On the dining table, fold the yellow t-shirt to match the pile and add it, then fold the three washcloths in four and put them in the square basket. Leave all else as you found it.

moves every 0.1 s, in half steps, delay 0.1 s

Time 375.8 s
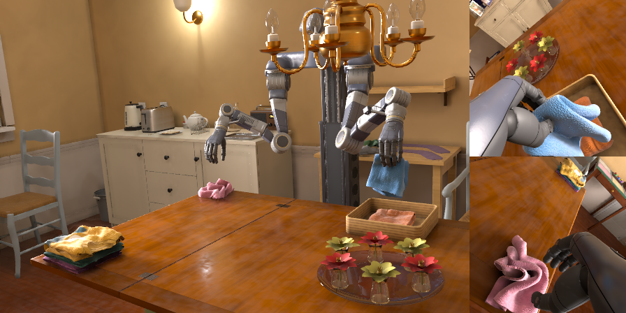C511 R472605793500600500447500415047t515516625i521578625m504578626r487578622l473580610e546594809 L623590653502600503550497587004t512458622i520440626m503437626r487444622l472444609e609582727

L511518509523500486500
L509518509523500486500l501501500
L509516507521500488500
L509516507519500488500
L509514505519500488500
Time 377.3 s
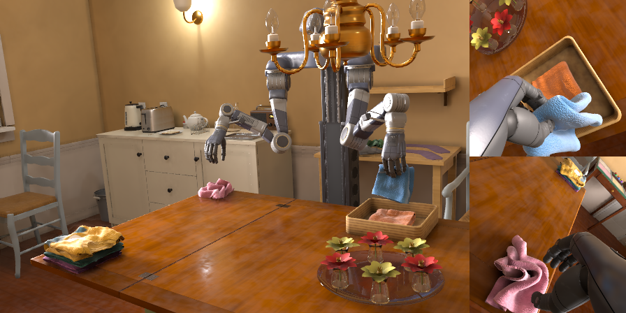C511 R472605793500600500447500415047t515516625i521578625m504578626r487578622l473580610e546594809 L628598657522590538545456578004t512458622i520440625m503438626r487444622l473445609e612577720

hold
hold
hold
hold
hold
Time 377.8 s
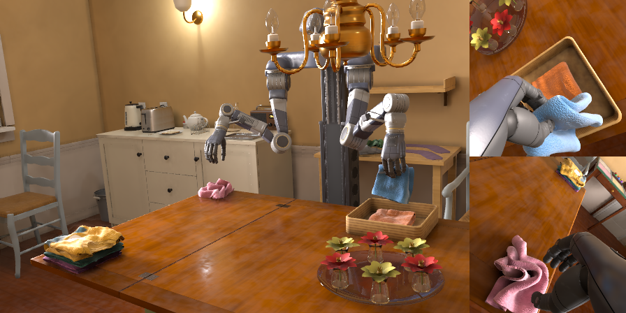C511 R472605793500600500447500415047t515516625i521578625m504578626r487578622l473580610e546594809 L628598657522590538545456578004t512458622i520440625m503438626r487444622l473445609e612577720

hold
hold
hold
hold
hold
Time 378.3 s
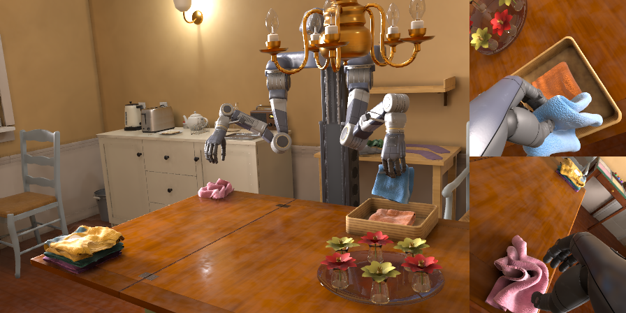C511 R472605793500600500447500415047t515516625i521578625m504578626r487578622l473580610e546594809 L628598657522590538545456578004t512458622i520440625m503438626r487444622l473445609e612577720

hold
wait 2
L500500502
L500504502e492498501
L500510502
L500514502
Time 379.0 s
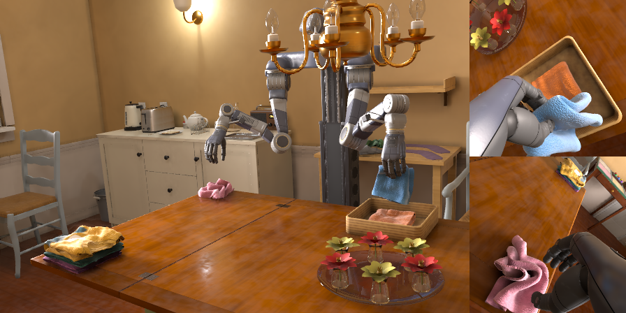C511 R472605793500600500447500415047t515516625i521578625m504578626r487578622l473580610e546594809 L628599657522590538545457578004t512458622i520440625m503438626r487444622l473445609e611577720

L500518502
L498518500
L498520500
L498520500
L498520500
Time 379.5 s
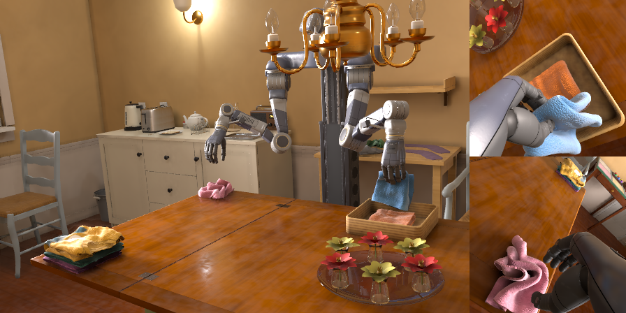C511 R472605793500600500447500415047t515516625i521578625m504578626r487578622l473580610e546594809 L628605656522590538545456578004t512458622i520440625m503438626r487444622l473445609e611578722

L498520498
L498522498
L497522494
L495522492
L493520487
